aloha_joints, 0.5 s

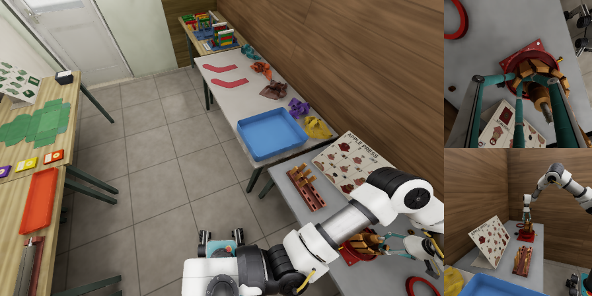R joints 142 41 86 102 58 57 -4, 82 -771 155, 0 0 -100, 64 77 0, 7, tips 0 -14 199, 5 7 198, -5 6 198. Torso joints 293. Base. Camera 115 -14 1048, 52 -1 -85, -3 -100 -1
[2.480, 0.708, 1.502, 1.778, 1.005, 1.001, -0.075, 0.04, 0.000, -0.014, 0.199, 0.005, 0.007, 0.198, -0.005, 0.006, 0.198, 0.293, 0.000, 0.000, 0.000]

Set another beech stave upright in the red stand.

[2.485, 0.669, 1.450, 1.739, 0.964, 1.085, -0.064, 0.12, 0.000, -0.022, 0.199, 0.015, 0.011, 0.198, -0.016, 0.011, 0.198, 0.293, 0.000, 0.000, 0.000]
